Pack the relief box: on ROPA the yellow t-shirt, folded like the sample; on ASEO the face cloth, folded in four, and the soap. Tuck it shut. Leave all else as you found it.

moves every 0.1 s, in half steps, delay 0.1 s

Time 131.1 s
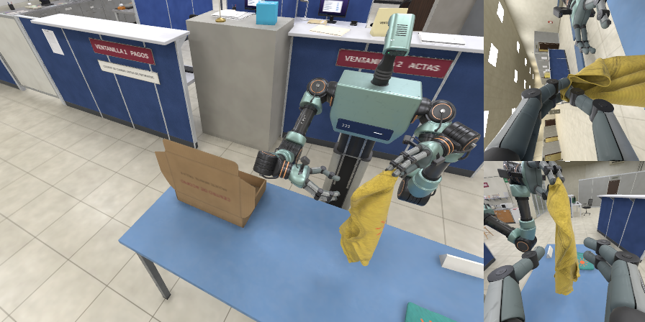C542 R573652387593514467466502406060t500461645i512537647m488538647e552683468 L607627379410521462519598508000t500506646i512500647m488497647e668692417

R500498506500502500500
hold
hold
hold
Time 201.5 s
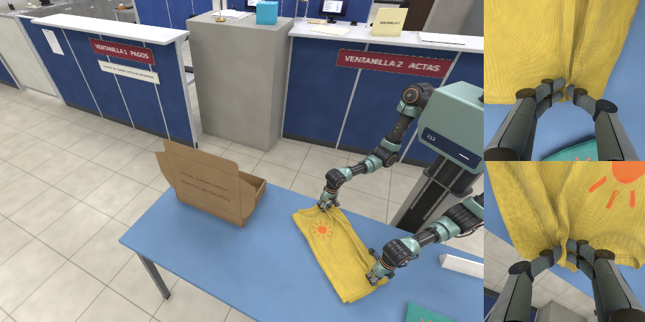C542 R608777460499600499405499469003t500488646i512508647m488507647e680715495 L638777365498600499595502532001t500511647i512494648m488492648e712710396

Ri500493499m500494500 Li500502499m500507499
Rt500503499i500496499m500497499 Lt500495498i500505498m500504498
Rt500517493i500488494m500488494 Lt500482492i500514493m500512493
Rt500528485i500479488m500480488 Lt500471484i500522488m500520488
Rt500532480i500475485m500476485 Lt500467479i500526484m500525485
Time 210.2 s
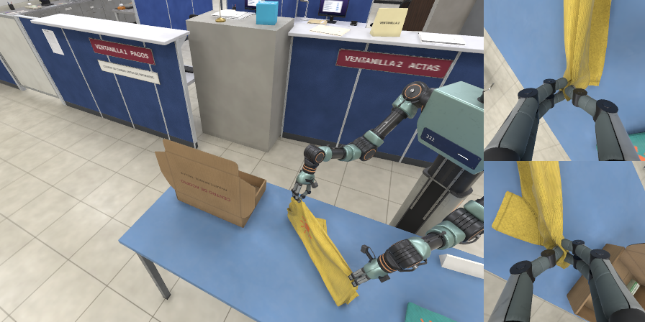C542 R564736443477592468410467470000t500490644i512502646m488503646e649700493 L603742350461592504586535536000t500509645i512497647m488495646e698698381

R528518511497500505500 L524518509497500505500
R526516510497500505500 L524516511497498505500
R524518509498500504500 L524516511498498504500
R524518509498500504500 L522514510498500504500
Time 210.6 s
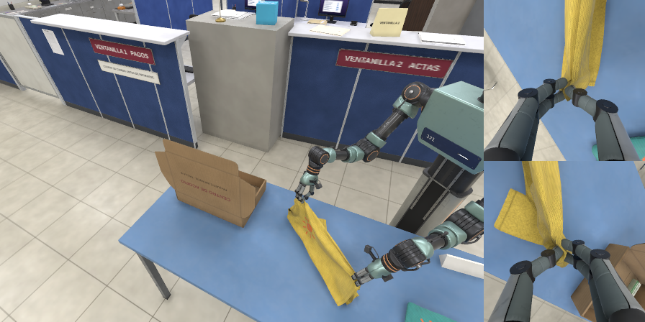C542 R569740445474591467411464470000t500490644i512502646m488503646e655705496 L607746352458591502585539537000t500509645i512497647m488495646e703703384

R524520509497500505500 L523516508497500505500
R524518509497500505500 L523516508497500505500
R524518509498500504500 L523516508498500504500
R524518511498500504500 L523514508498500504500
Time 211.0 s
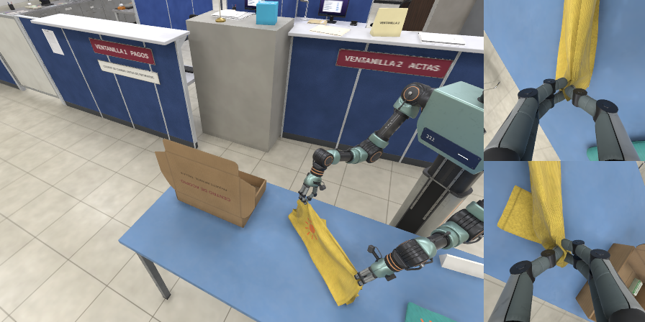C542 R574744447471589466413461471000t500490644i512502646m488503646e661709499 L611749354455589501583542536000t500509645i512497647m488495646e709707386

R524520511497502505500 L523516508497498505500
R524518511497502505500 L523518508497498505500
R524518509498500504500 L522516510496500505500
R524520509498500504500 L522516510497500503500
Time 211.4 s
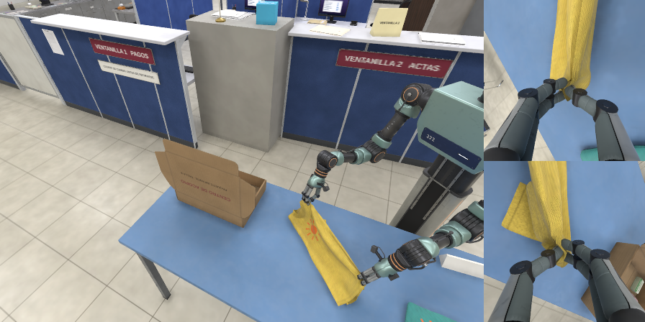C542 R579748449468588465414458472000t500490644i512502646m488503646e668712502 L616753355452588499582545536000t500509645i512497647m488495646e715711389

R524520509497500505500 L522516510498500504500
R524518509497500505500 L523516508497500505500
R524518509498500504500 L523516508
R524520509498500504500 L523516508498498504500
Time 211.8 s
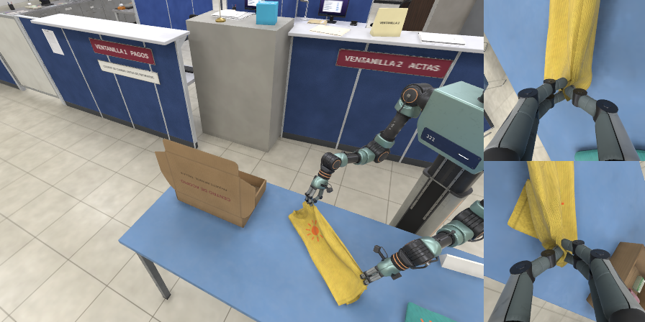C542 R584753451465586463415454473000t500490644i512502646m488503646e675715505 L620757357450586497580548535000t500509644i512497647m488495646e721713392

R522518510498500504500 L520516509498498504500
R522518510498500504500 L520518509498500504500
R522520510498502504500 L521516507497500505500
R524520509498502504500 L523516508
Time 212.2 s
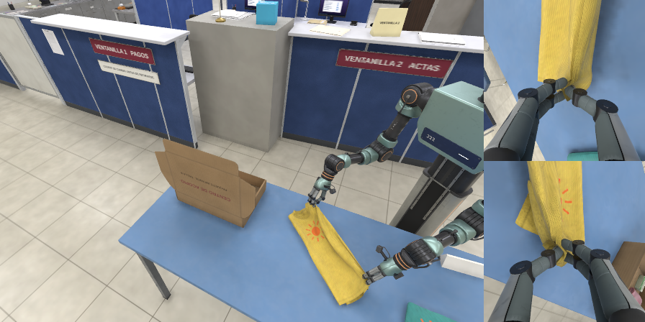C542 R588757453463585462416452474000t500490644i512502646m488503646e681716508 L624761359447585495579551535000t500509644i512497647m488495646e726715395

R524518509497500505500 L523516508498500504500
R523520508 L520516509498500504500
R522522510498500504500 L522516510498500504500
R522520510498500504500 L522516510498500504500
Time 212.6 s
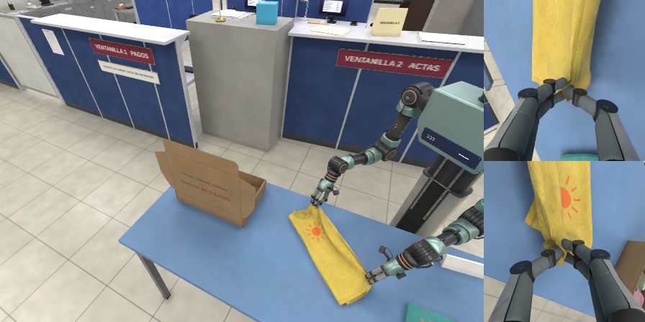C542 R593762454461583461418449475000t500490644i512502646m488503646e687717510 L628765361445583494577553534000t500509644i512497647m488495646e732716397

R524518511500502504500 L523516508498500504500
R524518509499502506500 L521514507497498505500
R524518509497500505500 L522514510497498505500
R524518509497500505500 L522512510496500505500
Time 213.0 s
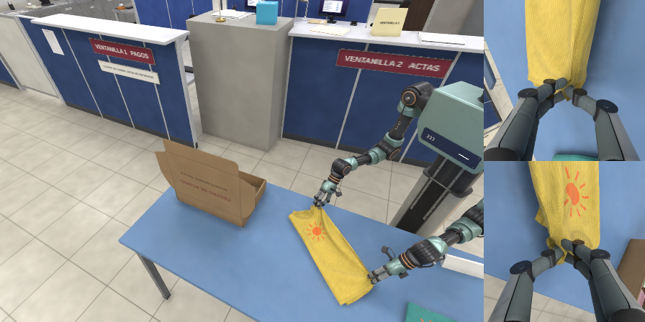C542 R597767456457582461419446476000t500490644i512502646m488503646e694718512 L632768362442581493575556534000t500509644i512497647m488495646e738717400

R524520511497500505500 L522512510496500505500
R524520511497500505500 L522514510497500505500
R524518511497502505500 L522512510497500507500
R523516508497502505500 L523512508497498505500
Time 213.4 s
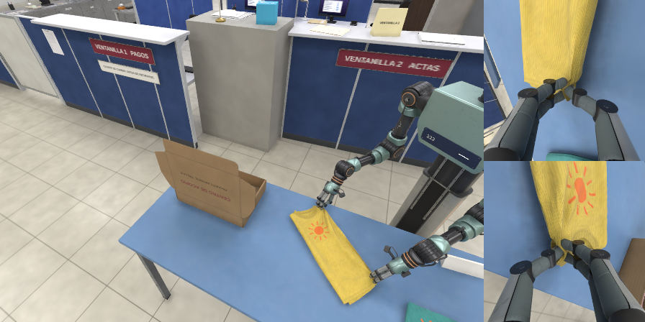C542 R602771458454579460421443477000t500490644i512502646m488503646e700717515 L637771364440579491573560533000t500509644i512497647m488495646e743718403

R515510505 L515506505498498504500
L505500503499500502500
hold
hold
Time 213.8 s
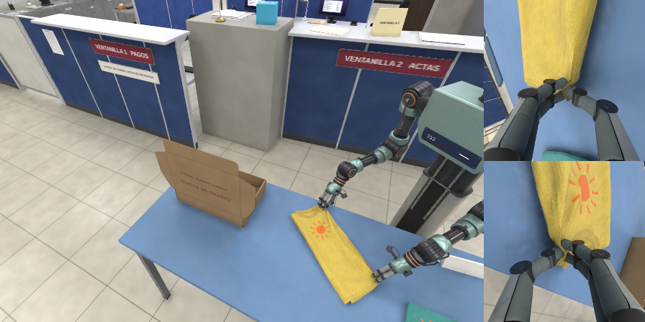C542 R604773459452578459422441478000t500490644i512502646m488503646e704717516 L639773365438578489572562532000t500509644i512497647m488495646e747718405

hold
hold
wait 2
R504498502i500479487m500478487 L504498502t500471482
R506496505t500519489i500488492m500487491 L508498502t500480489i500515491m500514492
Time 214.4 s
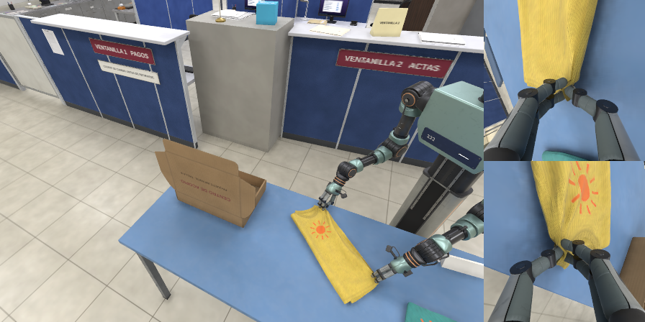C542 R604773459452578459422441478000t500490644i512502646m488503646e704717516 L639773365438578489572562532000t500509644i512497647m488495646e747718405

R510496507t500501497i500506498m500505498 L510498502t500499497i500496497m500497498
R511496505t500488501i500518501m500517500 L510496502t500513501i500483500m500484500
R509496504t500485502i500520501m500519501 L509496504t500516501i500481500m500482500
R507496503t500485503i500517502m500517502 L509496504t500516502i500483501m500484501
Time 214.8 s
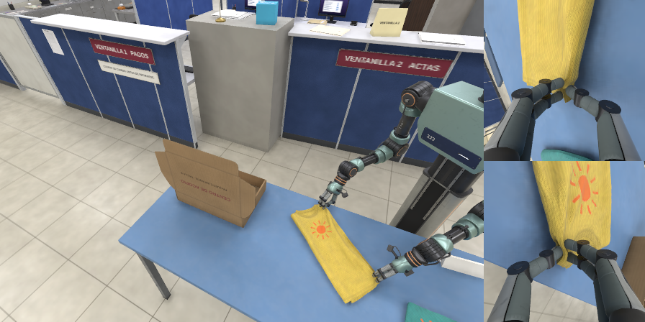C542 R606772460452578459422441478009t500486644i512511645m488512645e705717517 L641772366438578489572562532009t500514644i512488646m488488645e749718405

R508496506t500494501i500508501m500507501 L510496502t500506501i500493501m500493501
R508496506i500502500 L510496502
R508496506m500499500 L510496502i500501500m500501500
R509496504i500499500 L509496504t500499500m500501500
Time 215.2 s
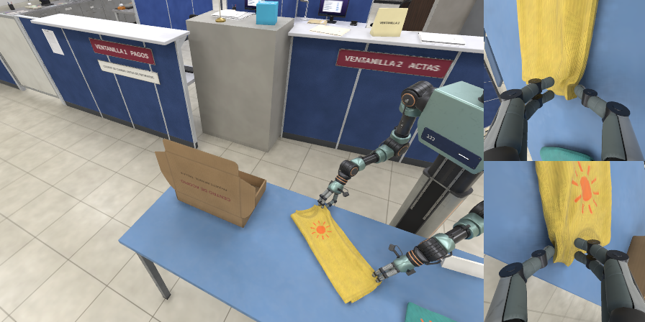C542 R607772461452578459422441478030t500476645i512523647m488523647e706717518 L642772366438578489572562532030t500524645i512477647m488477647e750718406

hold
L504498502
hold
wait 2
R515488516t500496500i500505500m500504500 L521488503t500504500i500496500m500496500
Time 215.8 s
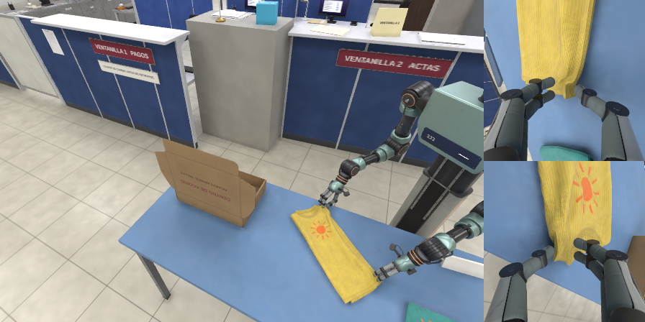C542 R608772461452578459422441478029t500476645i512522647m488522647e707716519 L643772367438578489572562532028t500523645i512478646m488478646e751717406

R526478530t500488500i500513500m500513500 L537478502t500513500i500487500m500487500
R527470532503498499500t500485500i500515500m500515500 L542468500501500498500t500515500i500485500m500485500
R520464524504498495500i500512500 L537464497503498493500i500488500m500488500
R508462517511498490500 L526462492505498485500
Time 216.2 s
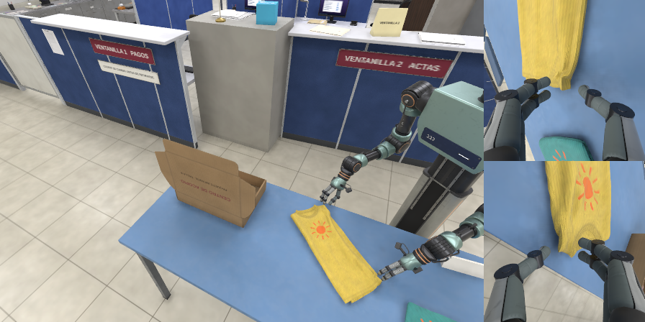C542 R612768466453578460422441477048t500467646i512532647m488532647e711715524 L649768367438578490572561532048t500533646i512468647m488468647e757717406

R497462512516496483500 L514462489506498477500
R488458512518496480500 L510458489507496475500
R483456512518496480500 L508456488508496473500
R483454514518496480500 L508454488508496473500
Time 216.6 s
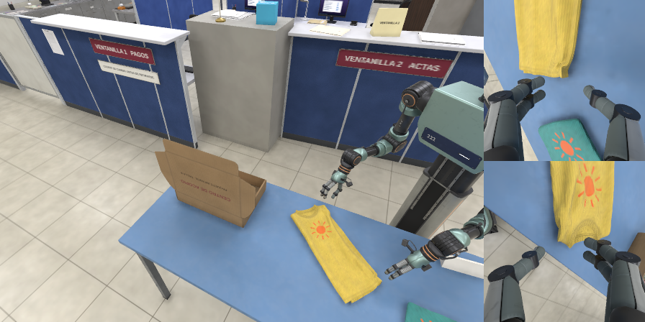C542 R612760469463587467417453470060t500461645i512538647m488537647e704716525 L653760365450586492579549536059t500539645i512462647m488462647e755717402

R480454515517496482500 L506454487505496474500
R475454515516496483500 L501454487506496477500
R476460513516496485500 L498458490507498479500
R485474509 L498474495
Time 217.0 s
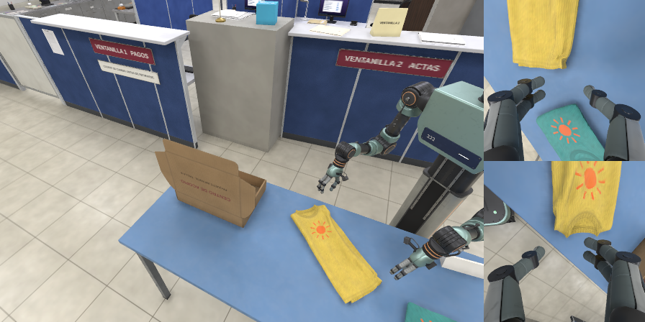C542 R607751473475594478413468462060t500461645i512538647m488537647e689717522 L655751362468594495586531541059t500539645i512462647m488462647e744717396

R497488503503498497500 L501490498500500496500
R504496502501500498500
L504496502500500500500
hold
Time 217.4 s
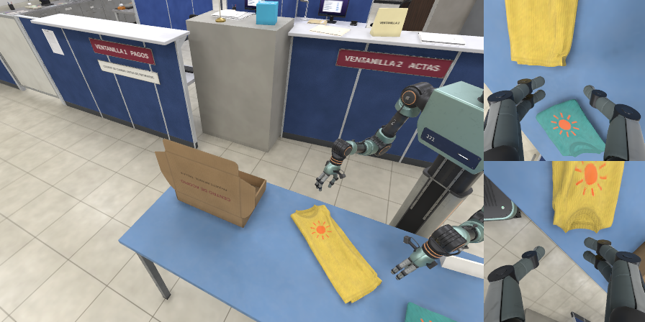C542 R605748474480596481412474460060t500461645i512538647m488537647e684716520 L654748361473596497587526542059t500539645i512462647m488462647e739717394

hold
R501500498
hold
R500502485498500499500 L490502508503500499500
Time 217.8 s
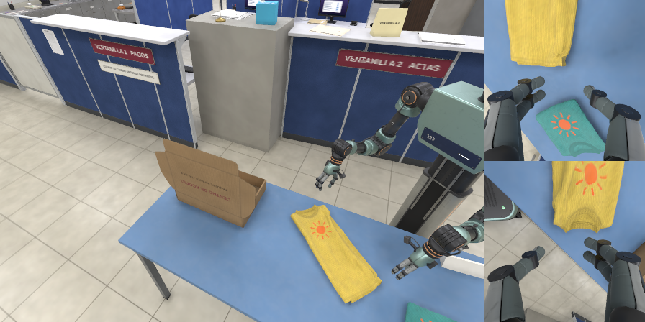C542 R605748473480596481412474460060t500461645i512538647m488537647e684716520 L654748361473596497587526542059t500539645i512462647m488462647e739717393

R494508455496498494500 L467508520507500499500
R490514431493498490500 L447514528512502499500
R487516423492498488500 L440516530513502500500
R487514423492498488500 L442516530513502500500
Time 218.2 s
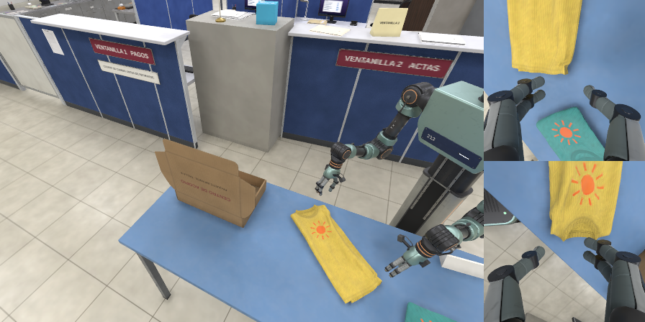C542 R604750465484596479411477460060t500461645i512538647m488537647e682716511 L648750365474597502588523542059t500539645i512462647m488462647e732716396

R490512427492498490500 L446514530513502500500
R491514430492498490500 L448512531513502500500
R490514427492498490500 L445512534513502500500
R488514426493498490500 L444514531514502498500
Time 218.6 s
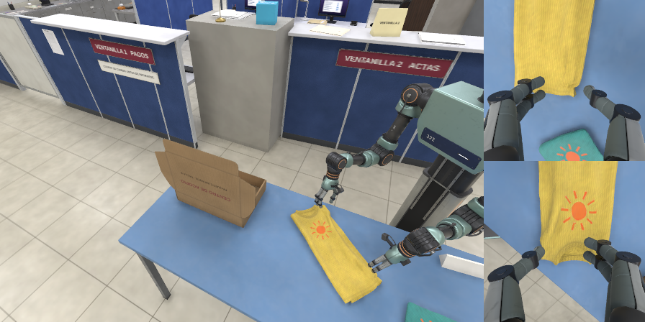C542 R602753449493596473410483460060t500461645i512538647m488537647e676714497 L635753372475596512588518543059t500539645i512462647m488462647e721714397

R488514426493498490500 L444516531514502498500
R488514426492498490500 L445516529513500500500
R488514426492500490500 L444514531513500500500
R490514427492500488500 L444512531513502500500
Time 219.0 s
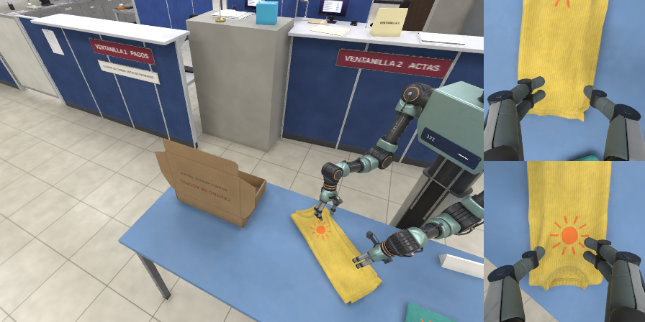C542 R599757433501595468410488459060t500461645i512538647m488537647e669709487 L623757378477595522589512544059t500539645i512462647m488462647e710709397

R491514425492498488500 L443512533513502500500
R492510441493498492500 L458510525509502500500
R497504474 L482504511504500500500
hold
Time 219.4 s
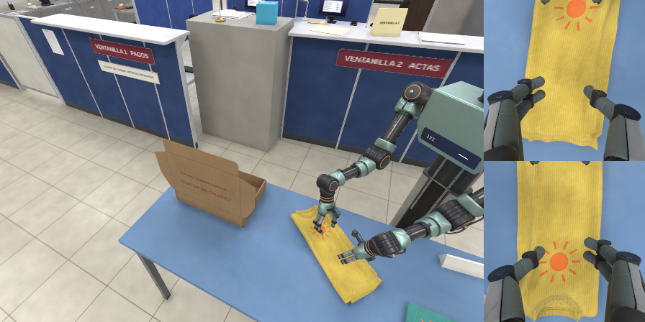C542 R596760418509593464409493459060t500461645i512538647m488537647e660702479 L611760385478593530590507543059t500539645i512462647m488462647e699703395

L505496503
R503496503500500500500
hold
hold
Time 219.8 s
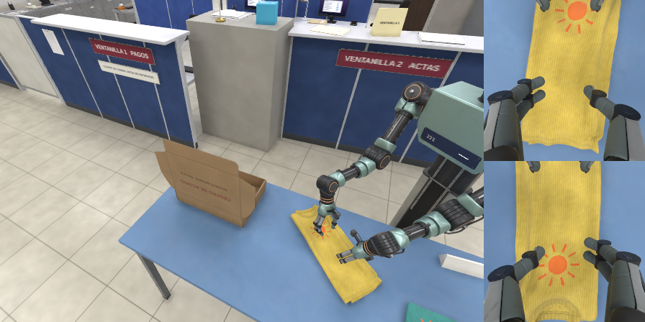C542 R596760417509593463409493459060t500461645i512538647m488537647e660702479 L611760385478593531590507544059t500539645i512462647m488462647e699702394

hold
hold
R502498501
hold
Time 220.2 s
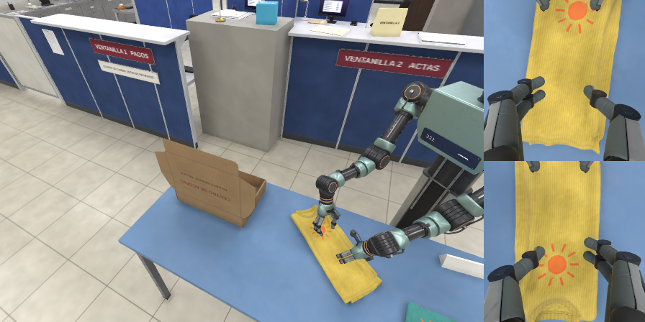C542 R596760417510593463409493459060t500461645i512538647m488537647e660702479 L611760385478593531590507544059t500539645i512462647m488462647e699702394

hold
hold
B500497503
B500493507
B500487513
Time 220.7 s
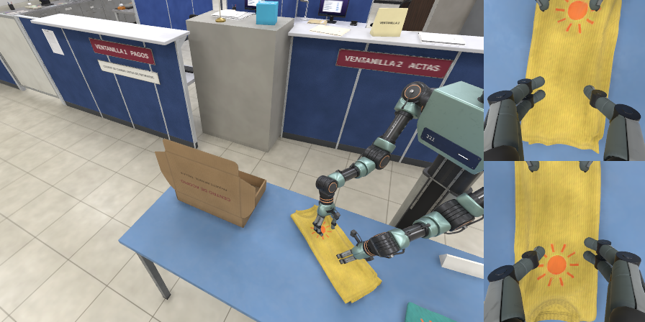C542 R596760417510593464409493458060t500461645i512538647m488537647e659702479 L611760385478593531589507544059t500539645i512462647m488462647e699702395

B500481518
B500475523
B500471528
B500465534
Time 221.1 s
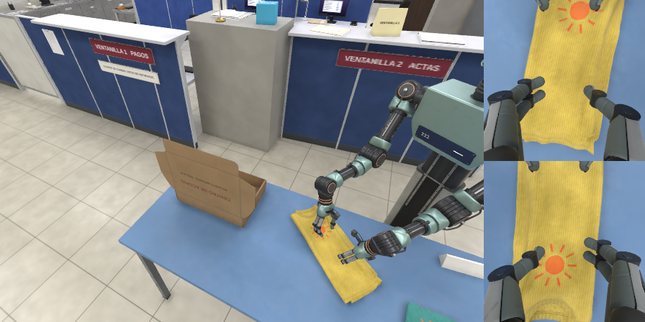C542 R595760416512593464412493453060t500461645i512538647m488537647e656702481 L612760385476592530587507549059t500539645i512462647m488462647e699702399

B500461538
B500456543
B501451547
B501448550
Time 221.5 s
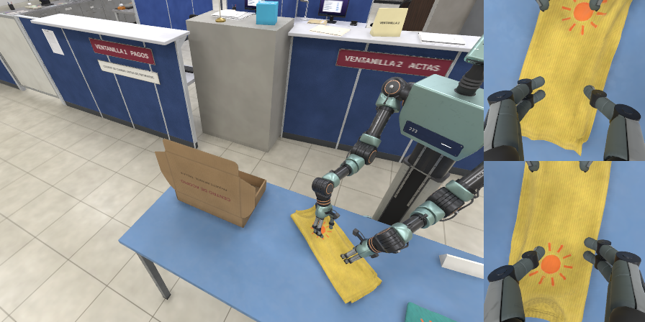C542 R594760416516593466418493443060t500461645i512538647m488537647e647702487 L615760387473592527580507559059t500539645i512462647m488462647e699702410

B502443555
B502441558
B502436562
B502434564
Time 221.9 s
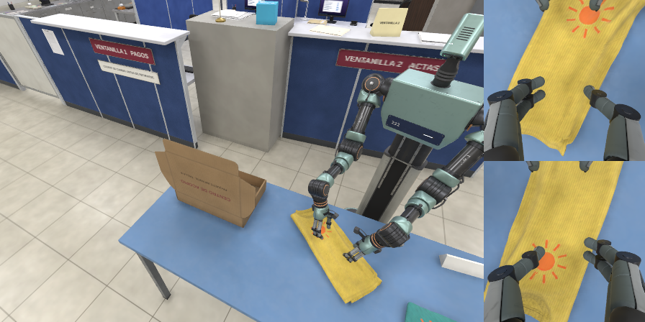C542 R592760414521593469429493430060t500461645i512538647m488537647e633702493 L618760389469592522569507572059t500539645i512462647m488462647e697702426

B503432566
B503431568
B503428570
B503426573
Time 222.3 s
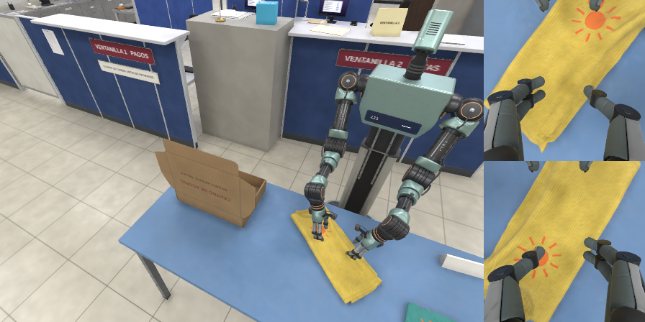C542 R591760413527593474444493417060t500461645i512538647m488537647e615702498 L620760393465593515554507584059t500539645i512462647m488462647e691702444

B503426572
B504423575
B504425573
B503425573
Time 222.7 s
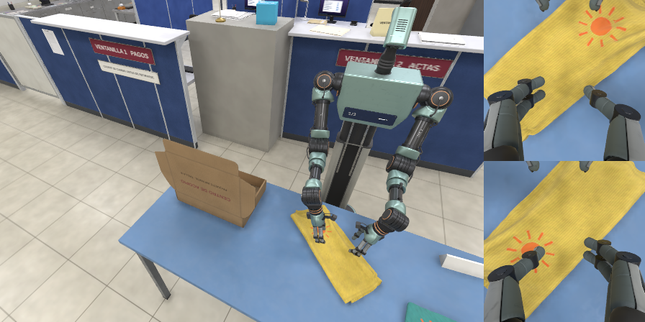C542 R589760410532593480463493407060t500461645i512538647m488537647e595702498 L622760397463593507534507594059t500539645i512462647m488462647e681702463

B503425573
B503426572
B503428571
B503429569
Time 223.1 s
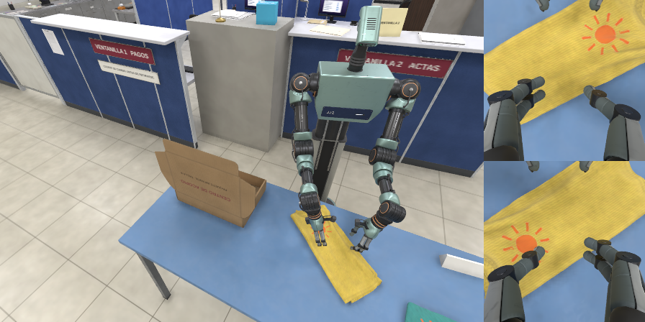C542 R588760407536593488484493401060t500461645i512538647m488537647e575702495 L623760402462593499513507599059t500539645i512462647m488462647e666702479

B503431567
B502434564
B502437562
B502439560
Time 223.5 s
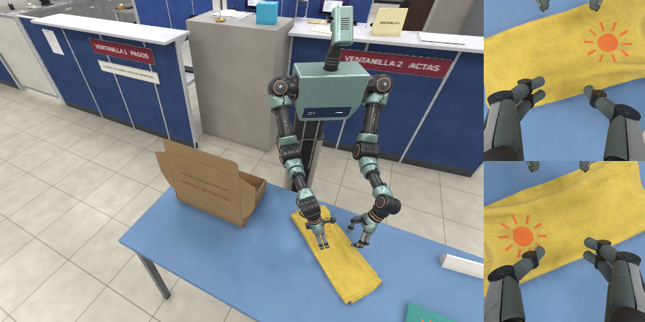C542 R588760404537593495504493400060t500461645i512538647m488537647e557702487 L623760406463593491493507600059t500539645i512462647m488462647e650702490

B502444555
B501447552
B501452547
B501455544
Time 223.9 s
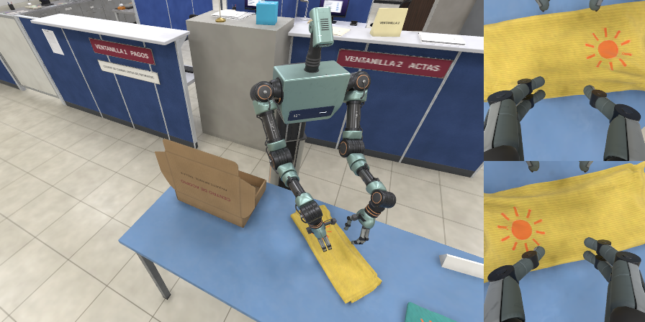C542 R588760402538593501520493402060t500461645i512538647m488537647e544702479 L623760410465593486477507597059t500539645i512462647m488462647e635702497

B501459540
B500465534
B500469530
B500475524
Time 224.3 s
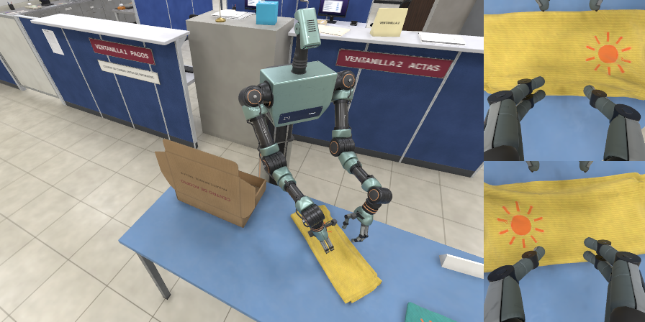C542 R589760401537593506531493405060t500461645i512538647m488537647e536702471 L622760412467593482466507594059t500539645i512462647m488462647e624702500

B500480520
B499486514
B499491509
B500496504
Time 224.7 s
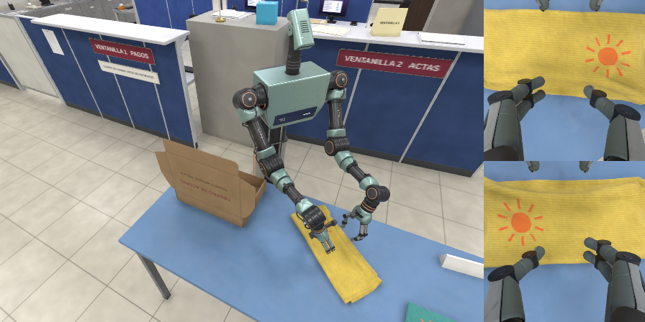C542 R589760400537593508536493407060t500461645i512538647m488537647e532702467 L622760413468593480461506592059t500539645i512462647m488462647e618702502

hold
hold
hold
hold
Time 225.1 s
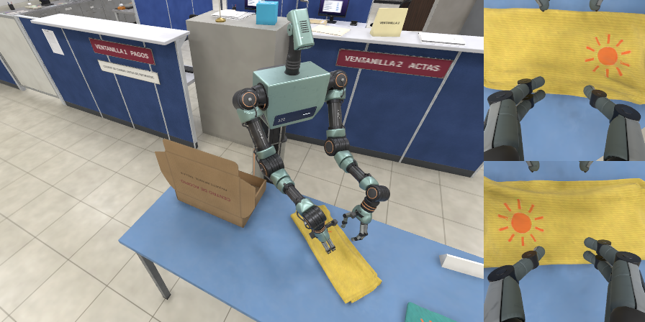C542 R590760400537593508536493407060t500461645i512538647m488537647e531702467 L622760413468593480461506592059t500539645i512462647m488462647e618702502

hold
R497512501499500502500 L494512500501500496500
R497528501498502506500 L489528496502502494500
R498536499497502507500 L488536493503502493500
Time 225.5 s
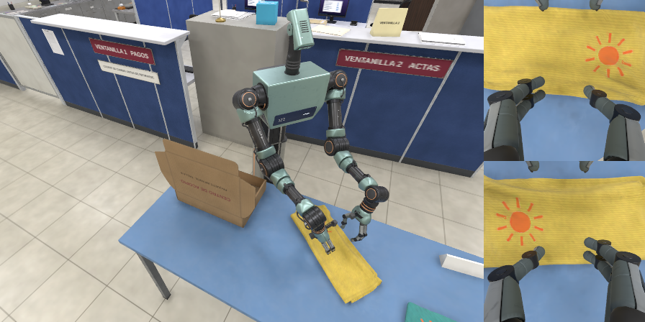C542 R589762400536593507536493407060t500461645i512538647m488537647e532702467 L621762413469593481461506592059t500539645i512462647m488462647e617702501

R500536500499502508500 L488536493503502493500
R499534502499502508500 L487536495503500493500
R497532501497500507500 L487532495503500493500
R497520501 L492518499
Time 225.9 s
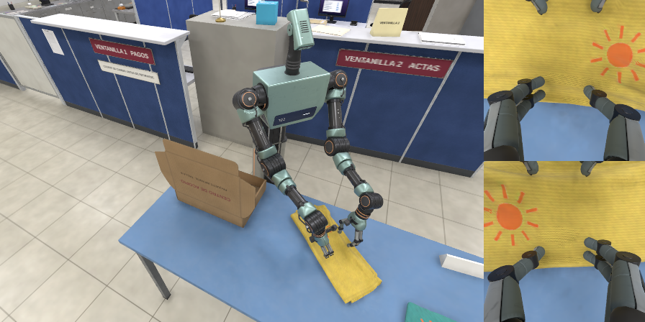C542 R589771400530595506535494407060t500461645i512538647m488537647e533700465 L619771411474595483463506593059t500539645i512462647m488462647e616699498

L497504503
hold
hold
hold
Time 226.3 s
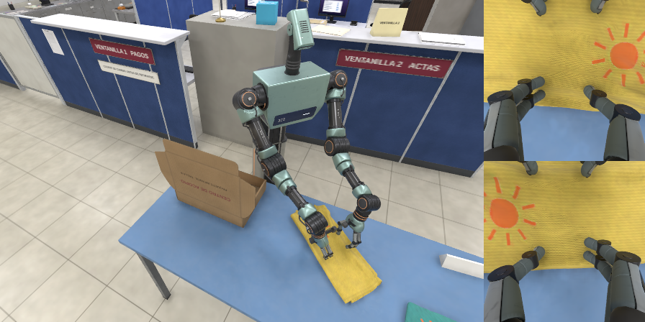C542 R589772399529595505536494407060t500461645i512538647m488537647e533699465 L618772411475595484463506593059t500539645i512462647m488462647e615698497

hold
R499500502 L499500502
R499504504500502500500 L499504502
R499508504 L499508502
R499510502 L499508502
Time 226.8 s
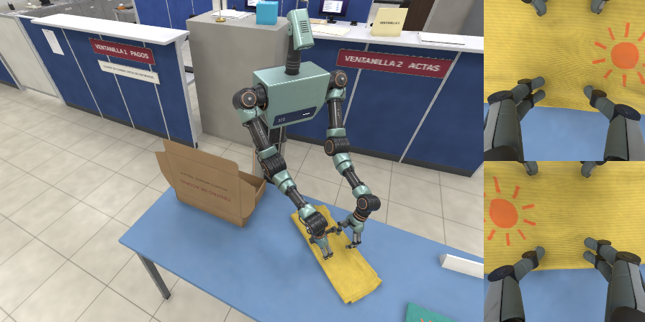C542 R589773399530595505535494407060t500461645i512538647m488537647e533699465 L618773411475595484463506593059t500539645i512462647m488462647e616698496

R499508502 L500508500
R499508502 L501510503
R499508502 L501510503
R499508502 L499508504500502500500
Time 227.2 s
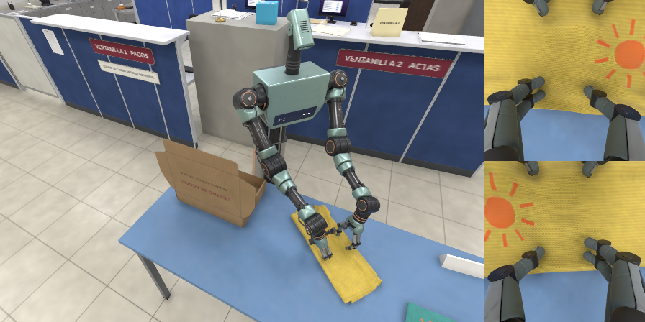C542 R589776400529595505535494407060t500461645i512538647m488537647e533699464 L619775411475595484463506593059t500539645i512462647m488462647e616697495

R499508502 L499508502
R499494502 L499496502500500500500
Rm500501500
hold
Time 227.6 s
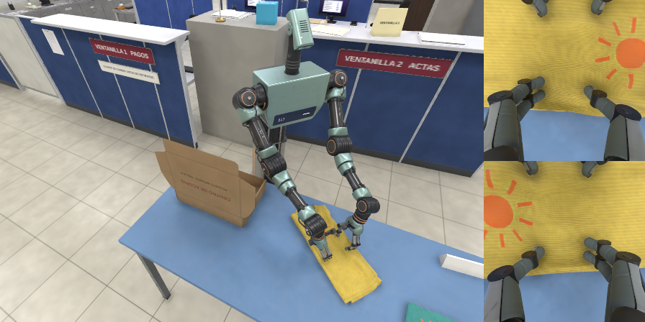C542 R589776399529595505535494407060t500461645i512538647m488537647e534698463 L619776411475595484463506593060t500539645i512462647m488462647e617696494

hold
hold
L499498504
R499498502
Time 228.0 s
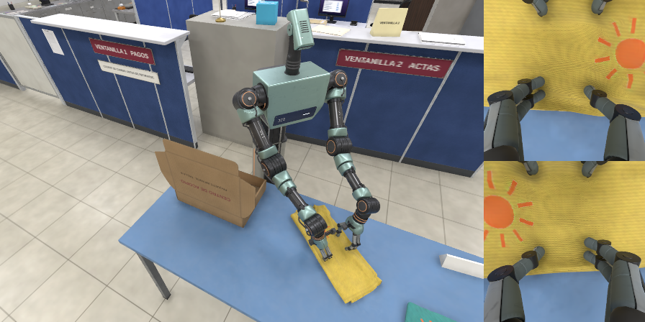C542 R589776399529595505535494407060t500461645i512538647m488538647e534699464 L619776411475595484463506593060t500539645i512462647m488462647e617697495

R501502503 L499502502t500501500
R501504503 L499504502
R501506503
R501506503 L499504504
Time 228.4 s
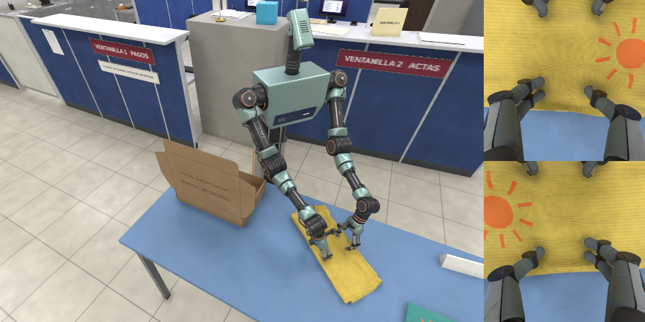C542 R589777400529595505535494407060t500461645i512538647m488538647e534698463 L619776411475595484463506593060t500539645i512462647m488462647e617696494

R501506503
hold
L497506501t500501501
hold
